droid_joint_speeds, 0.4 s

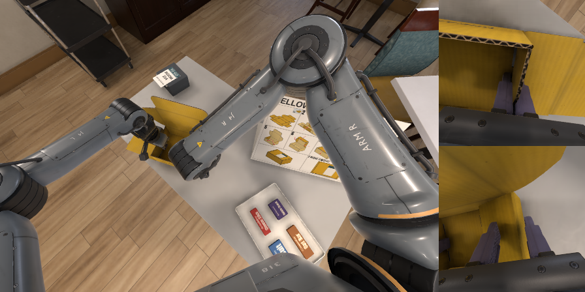R joints 105 1 -123 112 -72 -19 62, 436 -50 887, 42 -17 -89, -63 -76 -16, 40. L joints 85 20 -110 75 -65 0 105, 557 125 816, 5 -4 -100, 66 75 0, 7. Torso joints 480. Base. Head -20 69. Camera 213 -19 1508, 34 -13 -93, -35 -94 0

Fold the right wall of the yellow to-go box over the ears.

[-0.09, -0.27, -0.13, -0.40, -0.04, 0.38, -0.24, 0.57, 0.00, 0.00, 0.00, 0.00, 0.00, 0.00, 0.00, 1.00, -0.001, 0.000, 0.000, 0.000, 0.00, 0.00]
